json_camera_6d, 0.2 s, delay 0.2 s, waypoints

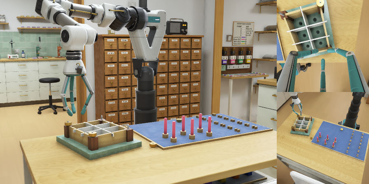R -243 77 1213, 1 99 16, -100 -1 8, 38, tips 0 -25 199, 22 12 200, -22 13 199. Base. Camera 1145, 0 -99 -16
{"arm": {"position": [-0.243, 0.077, 1.213], "rotation": [-0.078, 0.157, -0.984, -0.997, -0.007, 0.078], "gripper": 0.038, "thumb": [0.000, -0.025, 0.199], "index": [0.022, 0.012, 0.200], "middle": [-0.022, 0.013, 0.199]}, "base": [0.000, 0.000, 0.000]}

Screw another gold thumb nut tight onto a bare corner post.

{"arm": {"position": [-0.205, 0.076, 1.230], "rotation": [0.131, 0.157, -0.979, -0.991, 0.026, -0.129], "gripper": 0.038, "thumb": [0.000, -0.026, 0.199], "index": [0.022, 0.012, 0.200], "middle": [-0.022, 0.013, 0.199]}, "base": [0.000, 0.000, 0.000]}
